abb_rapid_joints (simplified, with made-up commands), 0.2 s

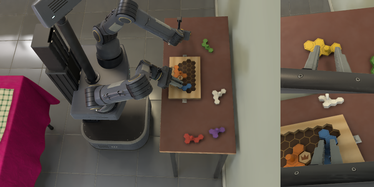R joints -6 49 32 128 56 -76 135, 477 -62 804, 82 -13 -55, -16 -99 1, 11. L joints -45 48 -44 104 134 -49 120, 491 271 814, 17 67 -72, 97 -25 0, 30. Torso joints 379. Base. Camera 519 -868 2386, -14 42 -89, 99 7 -13
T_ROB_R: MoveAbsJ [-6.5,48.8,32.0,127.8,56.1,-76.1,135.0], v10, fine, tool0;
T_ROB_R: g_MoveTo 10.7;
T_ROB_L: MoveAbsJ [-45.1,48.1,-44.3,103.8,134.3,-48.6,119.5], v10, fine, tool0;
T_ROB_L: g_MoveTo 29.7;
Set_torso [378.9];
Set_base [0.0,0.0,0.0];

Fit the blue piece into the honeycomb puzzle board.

T_ROB_R: MoveAbsJ [-6.5,49.8,31.5,127.9,55.2,-76.6,135.9], v30, fine, tool0;
T_ROB_R: g_MoveTo 0.3;
